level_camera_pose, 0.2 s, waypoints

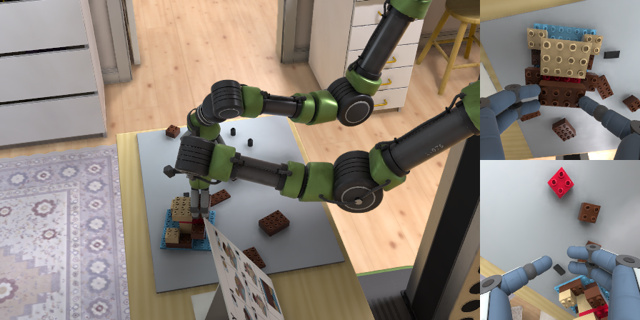R -93 1113 1194, 0 100 0, 88 0 -48, 19, tips 0 -19 129, 12 17 130, -12 17 131. L -89 1091 1008, 0 100 0, 6 0 100, 49, tips 0 33 131, 12 -33 132, -12 -33 132. Base. Camera 1200, 0 68 73, 100 0 0
R477778549500600500588500452019t500500500i500500500m500500500 L478773502500600500506500600049t500500500i500500500m500500500 B500500500

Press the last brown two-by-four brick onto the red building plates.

R477778548500600500588500452020 L476774502500600500506500600035t500486495i500511497m500511497 B500499500
